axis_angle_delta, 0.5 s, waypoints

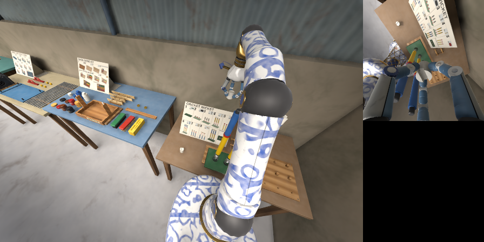R 553 -90 539, 1 0 -100, 22 -97 0, 25, tips 0 -18 145, 17 10 145, -21 11 145. Base. Camera 19 153 918, 66 2 -75, 2 -100 0

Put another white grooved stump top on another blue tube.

position: -9.3 -6.9 5.0; rotation: -0.58 0.74 0.34 0.6; gripper: 1.1; thumb: 0.0 2.0 -1.1; index: -2.5 -1.4 -1.6; middle: 2.7 -1.4 -1.6
base: 0.0 0.0 0.0
